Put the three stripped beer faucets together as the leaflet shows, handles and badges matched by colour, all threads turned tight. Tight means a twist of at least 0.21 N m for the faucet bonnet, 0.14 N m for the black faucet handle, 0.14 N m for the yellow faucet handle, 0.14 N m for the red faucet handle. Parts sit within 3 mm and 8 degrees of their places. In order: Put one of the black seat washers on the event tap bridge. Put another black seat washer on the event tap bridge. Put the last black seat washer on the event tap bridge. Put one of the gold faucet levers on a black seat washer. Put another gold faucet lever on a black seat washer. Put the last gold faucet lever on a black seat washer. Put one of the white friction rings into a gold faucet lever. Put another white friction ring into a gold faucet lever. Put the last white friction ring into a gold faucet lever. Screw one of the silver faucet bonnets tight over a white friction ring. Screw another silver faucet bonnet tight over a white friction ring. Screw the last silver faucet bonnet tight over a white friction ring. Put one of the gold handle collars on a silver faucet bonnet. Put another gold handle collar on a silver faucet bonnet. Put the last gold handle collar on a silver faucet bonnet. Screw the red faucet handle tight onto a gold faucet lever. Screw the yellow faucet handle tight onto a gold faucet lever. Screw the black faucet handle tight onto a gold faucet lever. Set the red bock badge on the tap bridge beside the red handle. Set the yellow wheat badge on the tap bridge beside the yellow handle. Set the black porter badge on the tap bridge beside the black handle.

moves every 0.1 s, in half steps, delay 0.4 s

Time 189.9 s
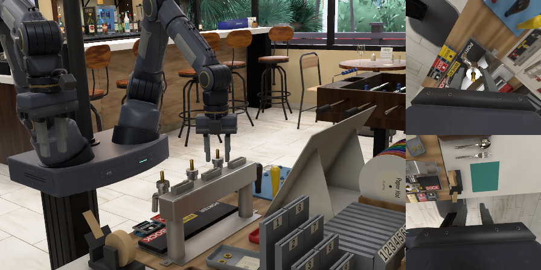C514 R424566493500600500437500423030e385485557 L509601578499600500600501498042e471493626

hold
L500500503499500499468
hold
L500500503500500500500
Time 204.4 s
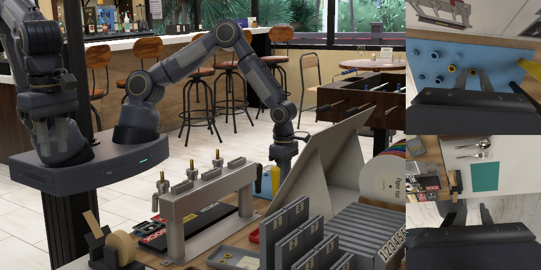C514 R425566493500600500437500423030e385485557 L564639632500600500437500422028e523519660

hold
hold
hold
hold
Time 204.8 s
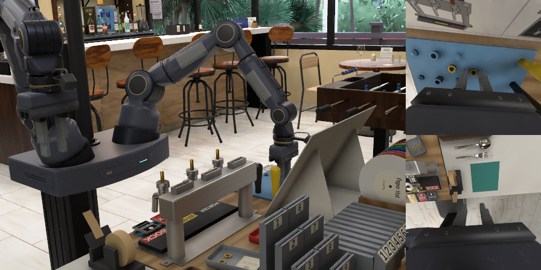C514 R424566493500600500437500423030e385485557 L564639632500600500437500422018e523520660

hold
L497480500
L496458499
L483428493
L465408482
L441402467
L422410455
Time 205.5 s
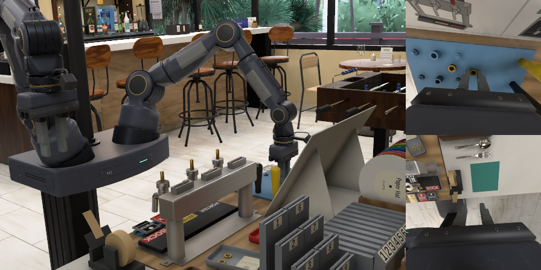C514 R425566493500600500437500423030e385485557 L564638632500600500437500422016e522519660

L412422446
L408428438
L408438435
L406442431
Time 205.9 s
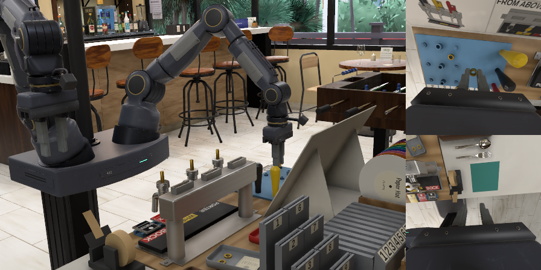C514 R424566493500600500437500423030e385485557 L557620628501600500437500422016e513505662

L408448426
L409452422
L408454416
L411458416
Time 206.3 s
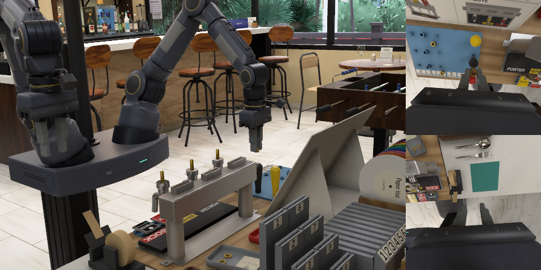C514 R424566493500600500437500423030e385485557 L537604614501600500437501422016e500494660

L415462415
L415464409499500501500
L416468407
L420472406e482516436
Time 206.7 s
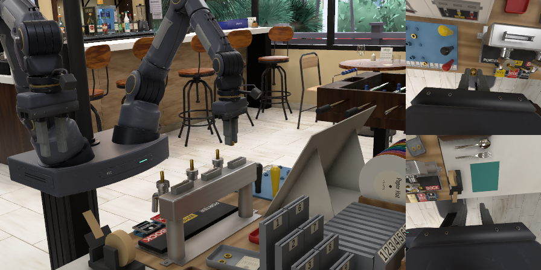C514 R424566493500600500437500423030e385485557 L515592594501600500437501422016e489489652

L421476399
L427482398
L430488398
L433496398
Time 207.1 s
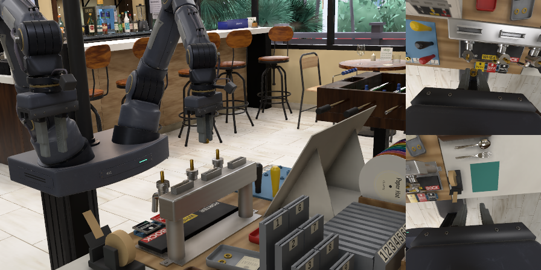C514 R424566493500600500437500423030e385485557 L500586576500600500437500422016e485489644

L448508411
L462518429
L477524456
L492522482
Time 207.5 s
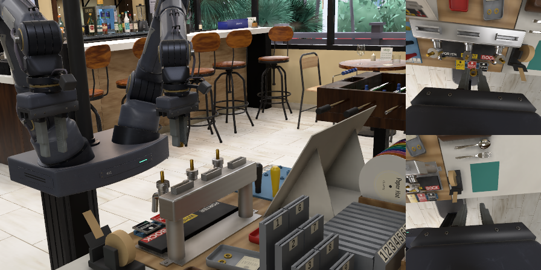C514 R424566493500600500437500423030e385485557 L483582553500600501437501422016e479495626

L498512496
hold
hold
hold
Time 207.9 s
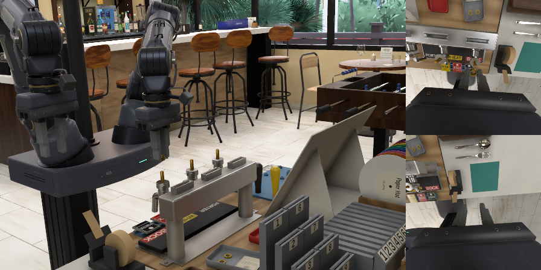C514 R424566492500600500437500423030e385485557 L474586536500600500437500422016e473505611

hold
L502498504
hold
L500500506
hold
L500498503
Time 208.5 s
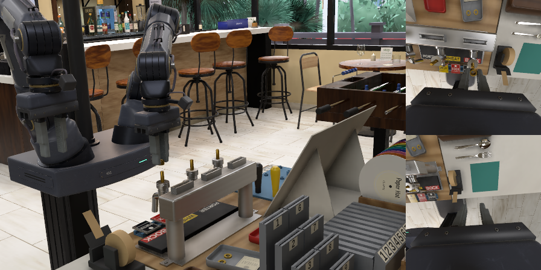C514 R424566493500600500437500423030e385485557 L474587536500600500437500422016e473506611

hold
L500504503
L500516503
L500526503
L500532503
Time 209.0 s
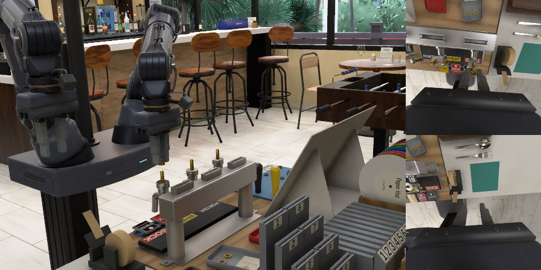C514 R424566493500600500437500423030e385485557 L474587536500600500437500422016e474505611

L500534503
L499532504
L499524504
L500512503
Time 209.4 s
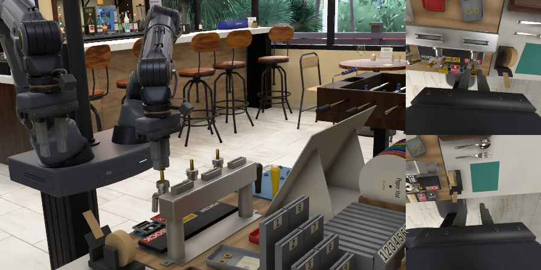C514 R424566493500600500437500423030e385485557 L474592536500600500437500422016e474506610

L500504503
hold
hold
L500498503
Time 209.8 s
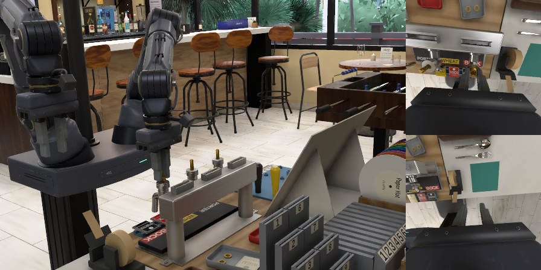C514 R424566493500600500437500423030e385485557 L474598536500600500437500422016e474508609

hold
L500498503500500500512
hold
hold
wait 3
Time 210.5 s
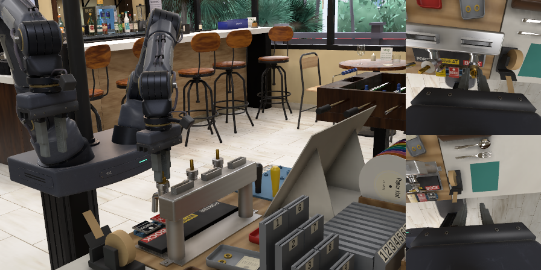C514 R424566493500600500437500423030e385485557 L474598536500600500437500422016e474509609

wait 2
L500480503
L502458507
L510438522
L524428545
L544444577
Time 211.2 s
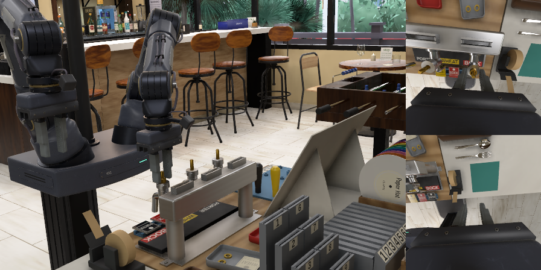C514 R424566493500600500437500423030e385485557 L474598536500600500437500422028e474509609

L562468602
L568492616
L568508616
L568520616
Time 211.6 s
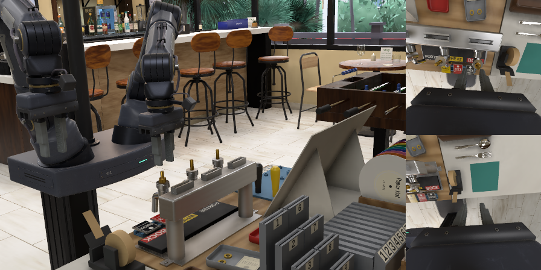C514 R424566493500600500437500423030e385485557 L478585543500600500437500422028e477499620

L570528618
L568532616
L567536615
L565538614
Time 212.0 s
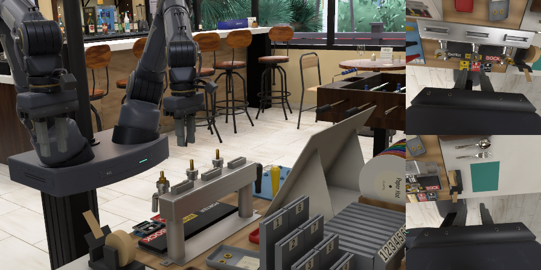C514 R424566493500600500437500423030e385485557 L491584564500600499437500422028e482492635

L567542615
L565546611
L565550608
L565552608
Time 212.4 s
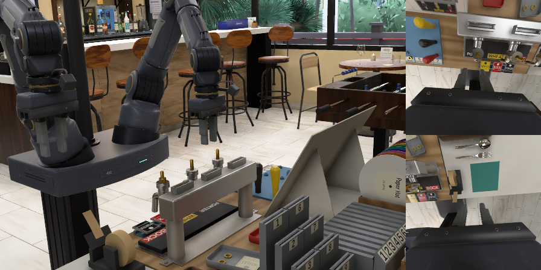C514 R424566493500600500437500423030e385485557 L506591589500600500437500422028e487488651

L563554607
L560556607
L559560603
L559566603
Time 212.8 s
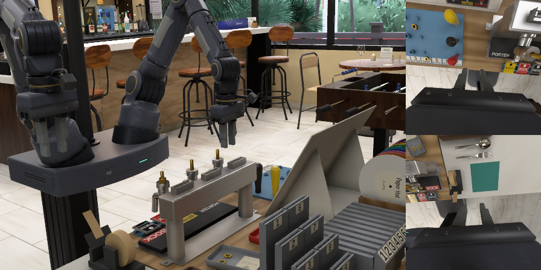C514 R424566493500600500437500423030e385485557 L520601614500600500437500422028e492488663

L555568594
L547568579
L538564563
L522550538
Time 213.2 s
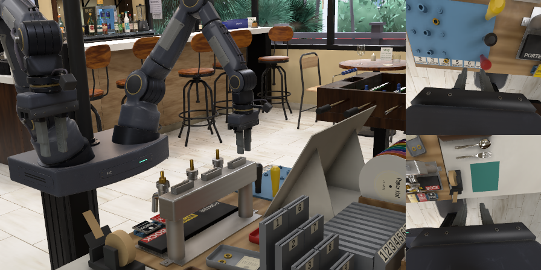C514 R424566493500600500437500423030e385485557 L533614637499600500437500422028e499493669

L508534518
L500514506
hold
L499498501
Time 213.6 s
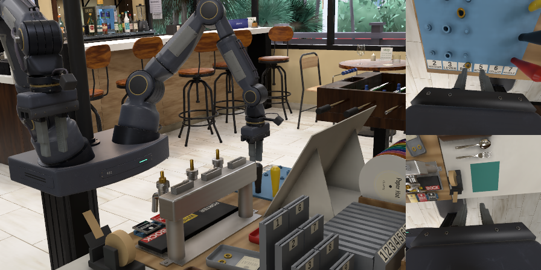C514 R425566493500600500437500423030e385485557 L544629654499600500437499422028e510502674

hold
hold
hold
L499498499
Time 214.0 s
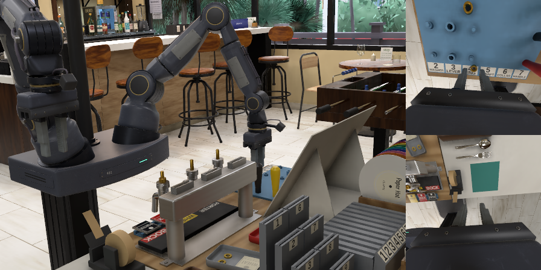C514 R424566493500600500437500423030e385485557 L545634657500600500437500422028e513506674

L497500497
hold
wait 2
L497508500
L497518500
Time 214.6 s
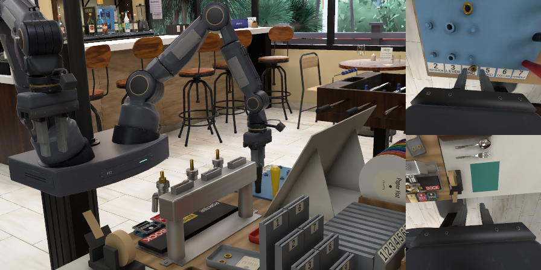C514 R425566493500600500437500423030e385485557 L545634656500600500437500422028e513506674

L499520501
L499518501
L499514501
L499508501
hold
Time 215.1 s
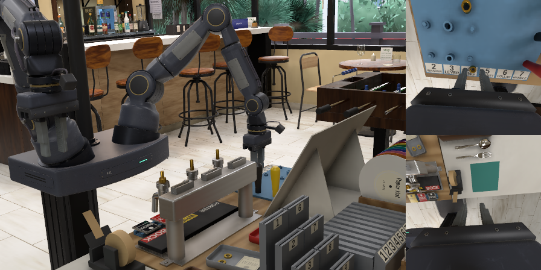C514 R424566493500600500437500423030e385485557 L545636656500600500437500422028e515507673

hold
L499498501500500500472
hold
hold
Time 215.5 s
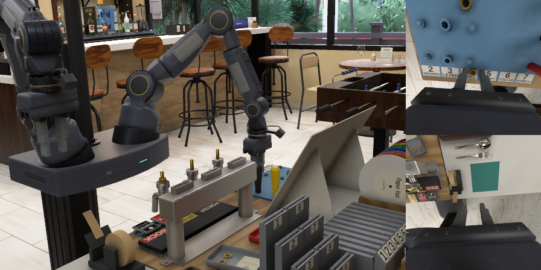C514 R425566493500600500437500423030e385485557 L545639656500600500437500422028e516509672

hold
hold
hold
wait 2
L499480501e491490510
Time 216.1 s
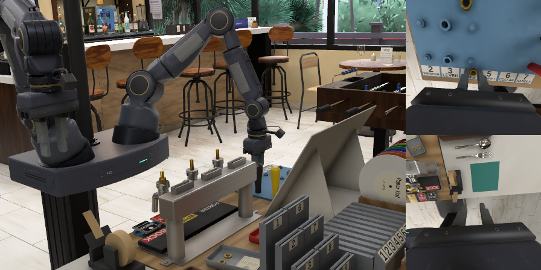C514 R425566493500600500437500423030e385485557 L545639656500600500437500422016e517509672

L496458496e477474514
L484436475
L470418449
L459416426
L451422411
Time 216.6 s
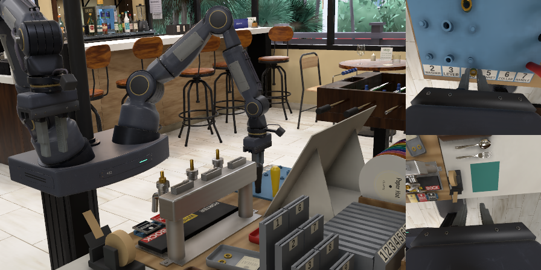C514 R425566493499600500437500423030e385485557 L545637656500600500437500422016e516508673

L444428403
L441434400
L443438399
L443440399
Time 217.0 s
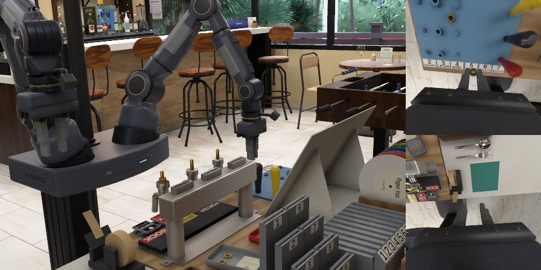C514 R424566493500600500437500423030e385485557 L538620643500600500437500422016e505497671

L440442396
L438444392
L438448392
L439452390
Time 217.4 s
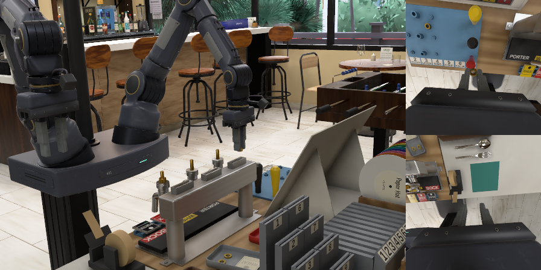C514 R424566493500600500437500423030e385485557 L526605621500600500437500422016e495490665

L439454390
L438458392
L438464392
L440472393
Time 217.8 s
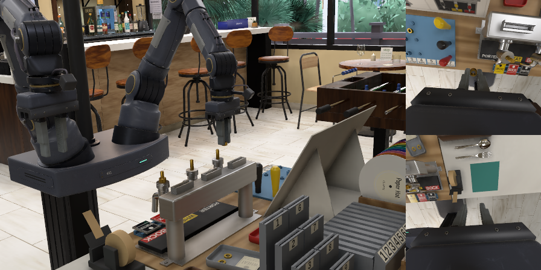C514 R424566493500600500437500423030e385485557 L513594597500600500437500422016e490488657

L445486406
L454500422
L471512451
L489518479
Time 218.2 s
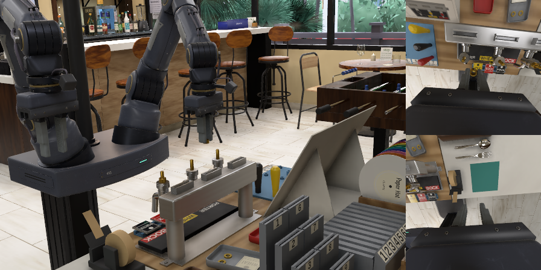C514 R424566493500600500437500423030e385485557 L500585572500600501437500422016e486490643

L497512495
hold
hold
hold
